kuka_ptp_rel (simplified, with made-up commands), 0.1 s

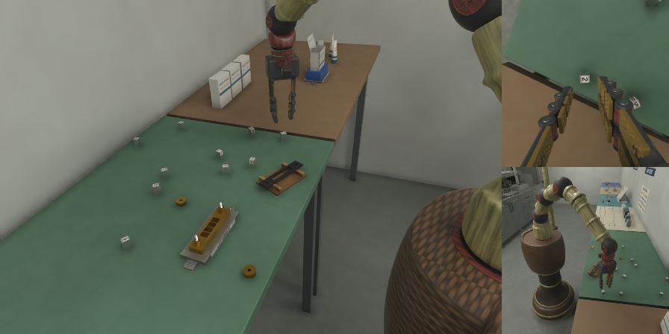R joints 16 40 16 71 1 52 20, 714 -198 95, 0 1 -100, 60 80 1, 36. Torso joints 259. Base. Camera 5 574 618, 62 -54 -57, -69 -72 -7

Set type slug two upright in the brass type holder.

PTP_REL {A1 0.00, A2 0.14, A3 0.26, A4 0.15, A5 0.01, A6 -0.55, A7 -0.01}
GRIP(29.9)
